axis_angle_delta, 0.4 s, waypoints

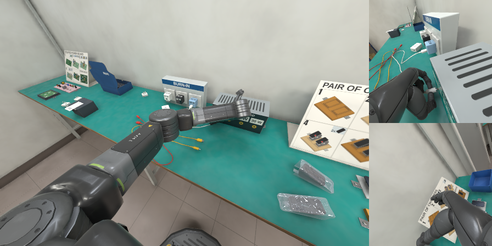R 538 -290 431, 86 45 -24, 41 -89 -19, 96, tips 15 -12 123, 21 106 124, 4 106 125, -13 107 122, -28 104 102. L 666 155 29, 42 2 -91, 4 -100 0, 0, tips 17 -35 106, 21 -56 108, 6 -45 63, -10 -43 56, -22 -41 51. Base. Head 28 37. Camera 129 40 506, 63 38 -68, 47 -88 -6

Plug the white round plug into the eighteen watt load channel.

right position: 0.0 0.0 0.0
left position: 0.3 -0.1 0.2; rotation: 0.15 -0.17 0.97 2.0; gripper: 0.0; thumb: 0.4 -1.8 -1.0; index: 0.2 1.8 -1.2; middle: 0.0 0.0 0.0; ring: 0.0 0.1 0.0; little: 0.1 0.1 0.1
base: 0.0 0.0 0.0
